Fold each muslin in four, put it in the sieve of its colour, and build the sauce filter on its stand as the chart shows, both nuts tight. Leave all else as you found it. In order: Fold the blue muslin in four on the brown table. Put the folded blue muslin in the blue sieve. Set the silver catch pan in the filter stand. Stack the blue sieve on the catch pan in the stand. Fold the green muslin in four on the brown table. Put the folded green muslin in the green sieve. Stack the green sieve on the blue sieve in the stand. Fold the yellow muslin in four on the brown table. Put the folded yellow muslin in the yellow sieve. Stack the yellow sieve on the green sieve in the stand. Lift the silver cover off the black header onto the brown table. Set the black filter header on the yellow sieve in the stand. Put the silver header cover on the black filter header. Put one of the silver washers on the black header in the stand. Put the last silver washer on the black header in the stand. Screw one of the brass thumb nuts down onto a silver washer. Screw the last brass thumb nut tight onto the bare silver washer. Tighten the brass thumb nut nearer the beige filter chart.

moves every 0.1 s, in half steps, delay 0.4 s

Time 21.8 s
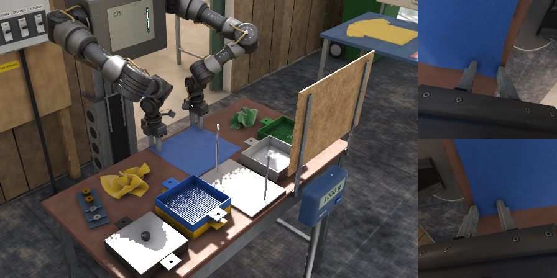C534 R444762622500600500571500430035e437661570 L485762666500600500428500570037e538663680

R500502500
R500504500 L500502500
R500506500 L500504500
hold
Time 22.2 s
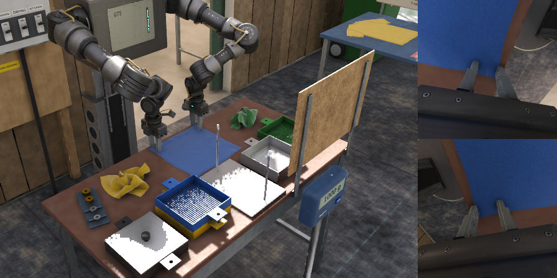C534 R444762622500600500571500430035e437661570 L485762666500600500428500570033e538663680

hold
hold
hold
R500504500500500500497 L500504500500500500495
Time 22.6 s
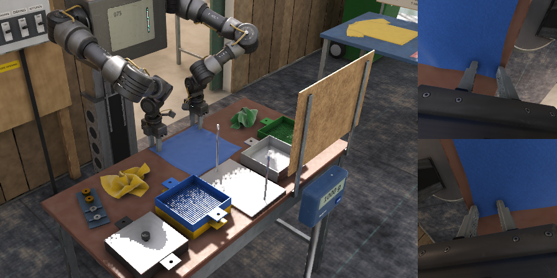C534 R444762622500600500571500430035e437661570 L485762666500600500429500570036e538663680

hold
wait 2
R500506500500500500497
hold
R500504500
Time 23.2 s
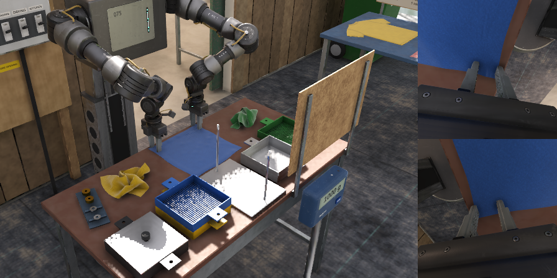C534 R444762622500600500571500430034e437661570 L485762666500600500429500570031e538663680

hold
R500504500500500500497 L500504500500498500496
hold
L500504500500500500500
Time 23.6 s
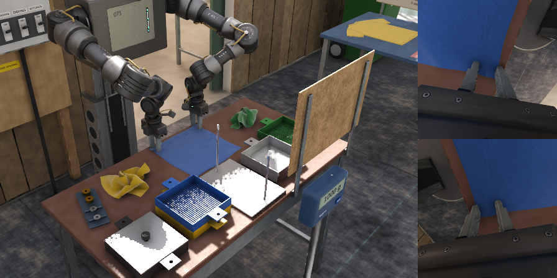C534 R444762622500600500571500430029e437661570 L485762666500600500429500570031e538663680

hold
R499506499500500500496 L500504500500500500495
hold
R499504499
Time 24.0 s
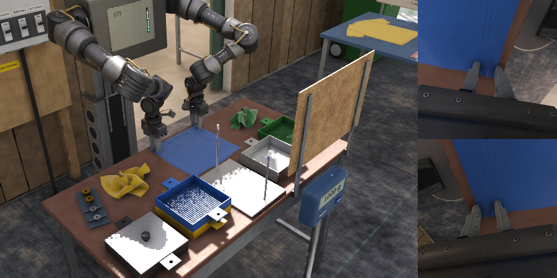C534 R444762622500600499571500430027e437661570 L485762666500600500428500570028e538663680

hold
R499504499500500500495 L500504500500500500495
hold
R500506500
hold
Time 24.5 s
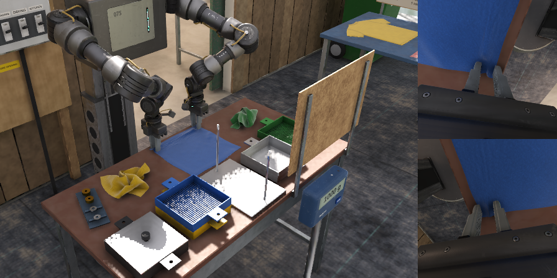C534 R444762622500600500572500430023e437661570 L485762666500600500428500570023e538663680

R499504499501500501495 L500506500500500500495
hold
L501504501
R499506499499500501500
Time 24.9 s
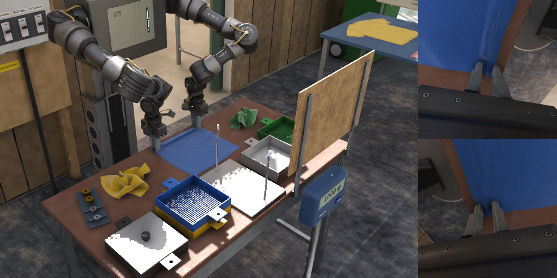C534 R444762622500600500572499430018e437661570 L485762666500600500429500570019e538663680

R499506499499500501496 L501504501501500501495
R499504499
hold
hold
